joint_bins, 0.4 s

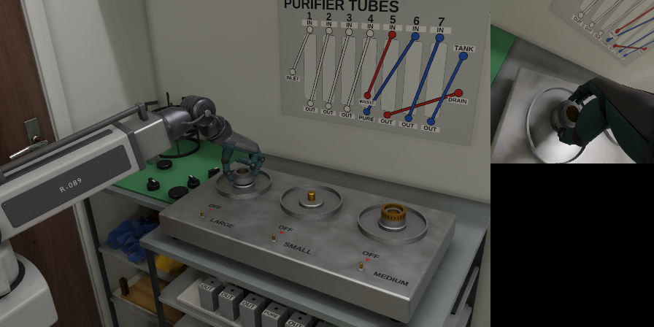R joints 19 99 57 -7 -63 12, 654 -213 113, 0 0 -100, 87 -50 -1, 52, tips 15 12 122, 24 78 123, 6 79 123, -8 28 64, -17 31 57. Torso joints 578. Base. Camera -281 -905 706, 73 53 -44, 56 -82 -7

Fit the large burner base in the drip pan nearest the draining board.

128 126 127 128 130 128 100 128 121 130 129 132 129 128 133 130 128 128 128 128 128 128 128 128 128 128
